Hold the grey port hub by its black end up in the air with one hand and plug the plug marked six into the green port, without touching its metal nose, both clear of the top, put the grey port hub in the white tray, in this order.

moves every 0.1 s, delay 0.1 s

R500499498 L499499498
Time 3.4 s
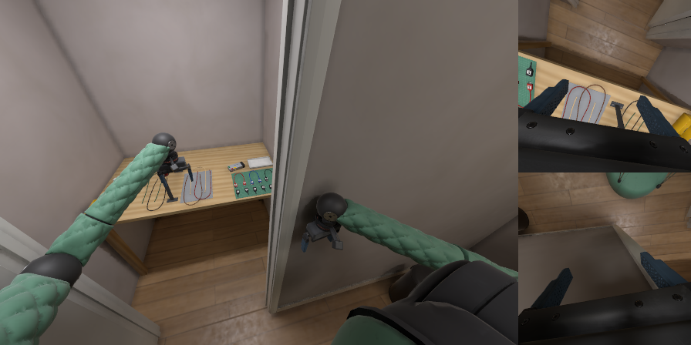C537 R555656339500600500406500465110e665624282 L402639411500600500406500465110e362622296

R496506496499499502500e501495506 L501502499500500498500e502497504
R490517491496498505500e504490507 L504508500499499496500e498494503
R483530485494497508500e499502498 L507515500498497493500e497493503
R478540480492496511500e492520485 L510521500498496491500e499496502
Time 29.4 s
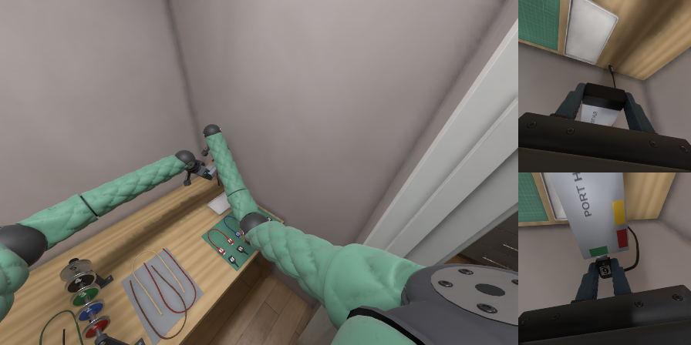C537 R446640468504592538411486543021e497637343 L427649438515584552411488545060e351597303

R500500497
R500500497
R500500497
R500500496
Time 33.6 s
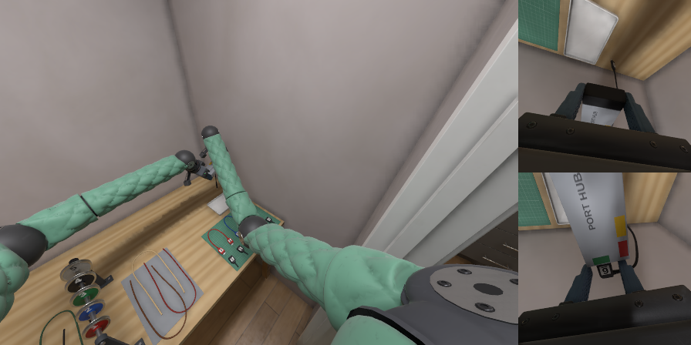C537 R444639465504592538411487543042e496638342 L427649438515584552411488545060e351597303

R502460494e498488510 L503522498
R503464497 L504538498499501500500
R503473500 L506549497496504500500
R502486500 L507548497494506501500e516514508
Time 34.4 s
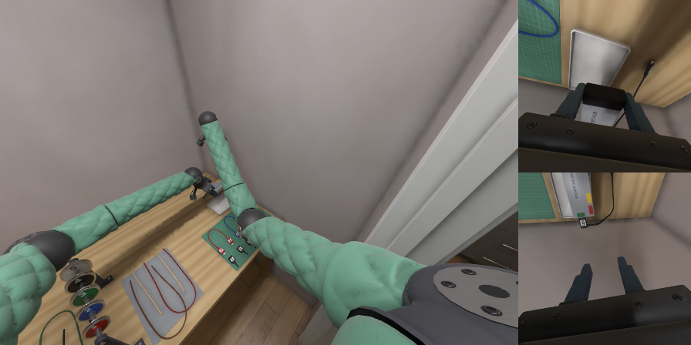C537 R445623464504592538411487543042e495633346 L432685435520592535419495559060e363609307

L508544496492508501500e526514512
L505538496495505500500e521513509
L503523497498502500500
hold
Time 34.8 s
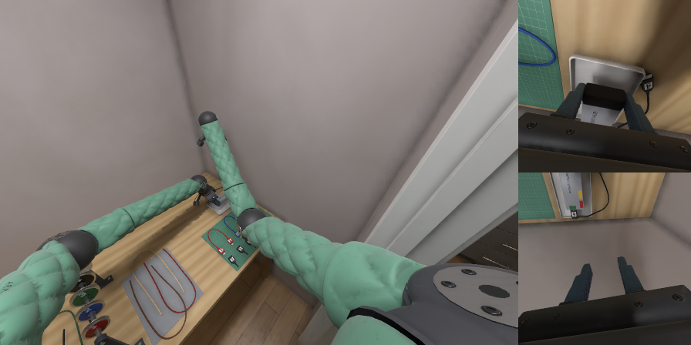C537 R445623464504592538411487543042e494633345 L434700433522594525425500566060e371614310

hold
L500498499500500500500
L500501500
R501500499 L501508500500499500500
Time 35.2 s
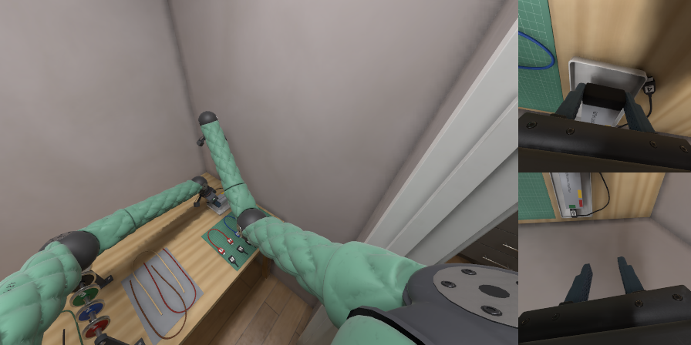C537 R445623464504592538411487543042e495633346 L434700434522594525425500566060e371614310

L502516499500498500500
L501517499
R501499499 L501515499
L501510499
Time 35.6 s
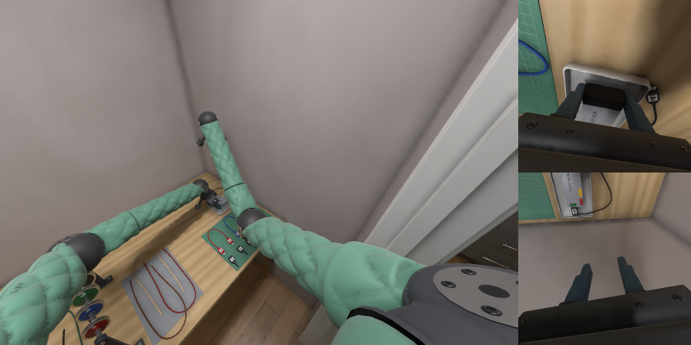C537 R445623464504592538411487543042e494633345 L434706434521595525424500564060e373617310

L501507499
hold
hold
hold
L501501499500500500518
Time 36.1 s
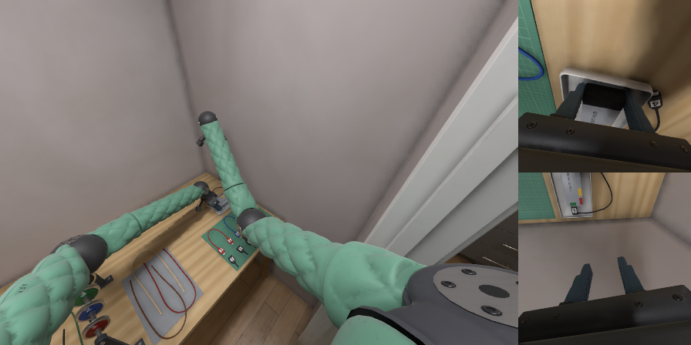C537 R445623464504592538411487543042e494633346 L434709434521594525424500565060e374619310

hold
hold
hold
hold
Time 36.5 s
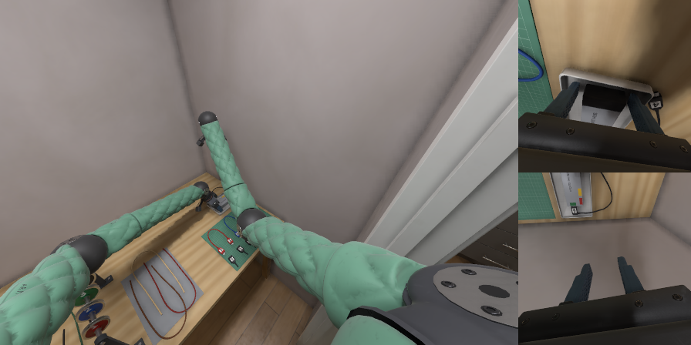C537 R445623464504592538411487543042e494633345 L434709434521594525424500565078e374619310

hold
L500497499
L497485496
L495470493e482485497
L494456492
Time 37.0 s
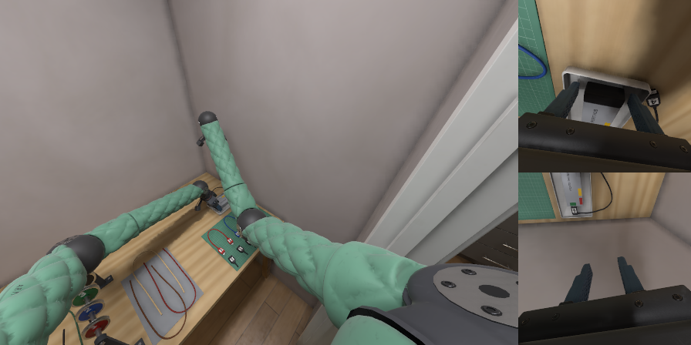C537 R445623464504592538411487543042e494633345 L433703432521594525424500564078e370616309

L495451492
L497453494
L498460496499500500500
L500476498
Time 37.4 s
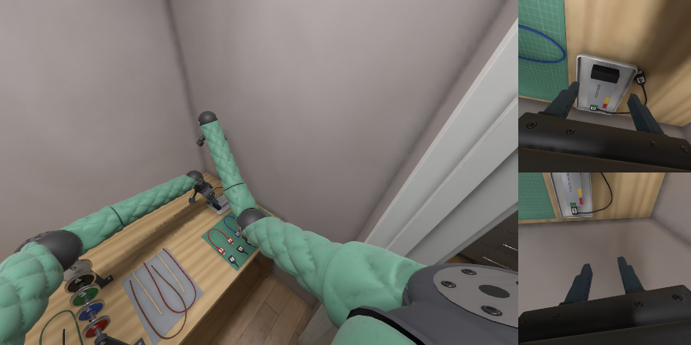C537 R445623464504592538411487543042e495633346 L431684430521594525423500564078e362608307

hold
hold
hold
hold
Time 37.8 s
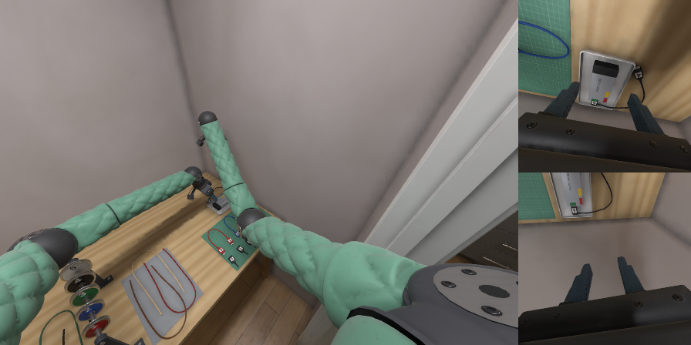C537 R445623464504592538411487543042e494633346 L431682430521595525423500564078e361607307

hold
hold
hold
hold
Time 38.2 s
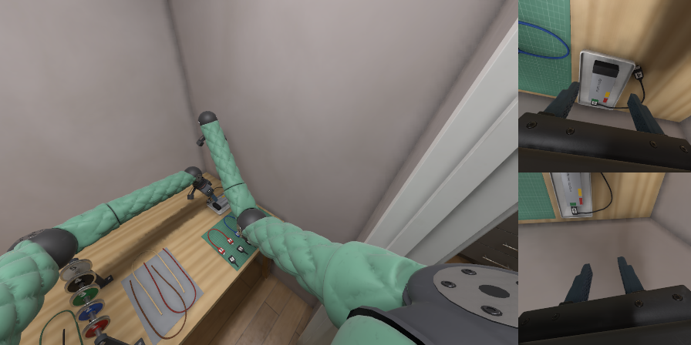C537 R445623464504592538411487543042e494633346 L431682430521595525423500564078e361607307

hold
hold
hold
hold
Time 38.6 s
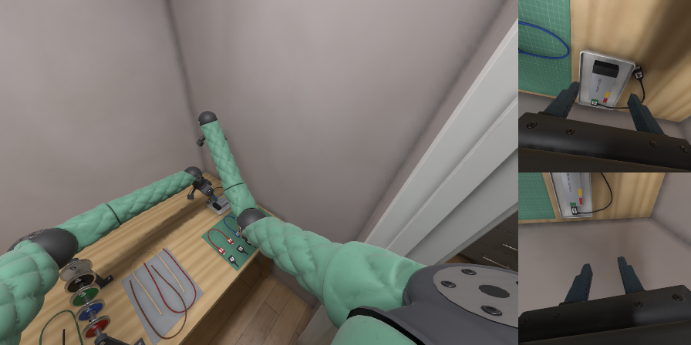C537 R445623464504592538411487543042e494633346 L431682430521595525423500564078e361607307

done
